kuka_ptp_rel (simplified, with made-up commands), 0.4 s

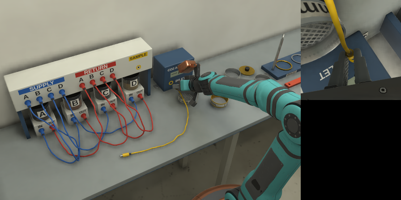R joints 0 -15 136 74 19 -61, 618 67 52, 76 30 -57, -12 93 34, 11. Camera -466 633 1056, 69 -27 -67, -36 -93 1

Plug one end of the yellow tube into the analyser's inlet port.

PTP_REL {A1 -0.22, A2 1.36, A3 -1.07, A4 1.69, A5 -0.05, A6 -1.26}
GRIP(0.0)
